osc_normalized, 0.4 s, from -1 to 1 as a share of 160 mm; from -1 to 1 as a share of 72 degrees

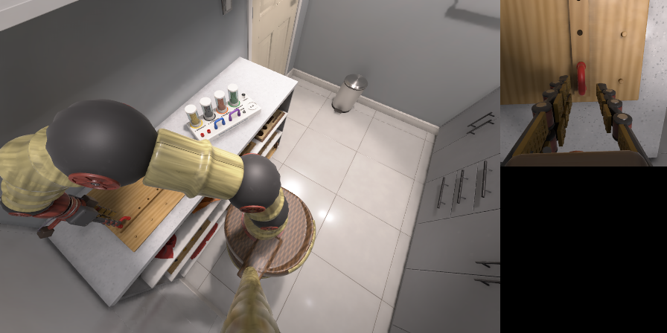R 515 334 108, -1 0 -100, -100 0 1, 34. Base. Camera 12 143 794, 25 -38 -89, -83 -55 1

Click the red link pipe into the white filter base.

[0.014, 0.001, -0.154, 0.006, 0.004, -0.007, 0.49, 0.000, 0.000, 0.000]
